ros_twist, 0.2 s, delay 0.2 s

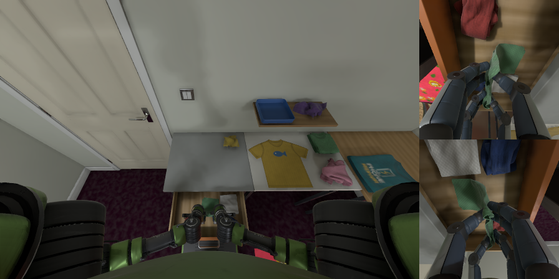R 210 -36 827, 3 14 -99, -100 -2 -4, 0, tips 0 -7 147, 12 5 147, -12 8 148. L 208 42 827, 4 -14 -99, 100 0 4, 0, tips 0 7 147, 12 -7 148, -12 -8 149. Base. Head 0 55. Camera 103 0 1760, 57 0 -82, 0 -100 0

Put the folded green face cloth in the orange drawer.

right_twist: {linear: {x: -0.053, y: 0.000, z: -0.043}, angular: {x: 0.00, y: 0.00, z: 0.00}}
right_gripper: {position: 0.000}
right_thumb: {thumb_x: 0.000, thumb_y: 0.000, thumb_z: 0.000}
right_index: {index_x: 0.000, index_y: 0.000, index_z: 0.000}
right_middle: {middle_x: 0.000, middle_y: 0.000, middle_z: 0.000}
left_twist: {linear: {x: -0.052, y: -0.004, z: -0.043}, angular: {x: 0.00, y: 0.00, z: 0.00}}
left_gripper: {position: 0.000}
left_thumb: {thumb_x: 0.000, thumb_y: 0.000, thumb_z: 0.000}
left_index: {index_x: 0.000, index_y: 0.000, index_z: 0.000}
left_middle: {middle_x: 0.000, middle_y: 0.000, middle_z: 0.000}
cmd_vel: {linear: {x: 0.000, y: 0.000}, angular: {z: 0.00}}
head: {pan: 0.00, tilt: 0.00}
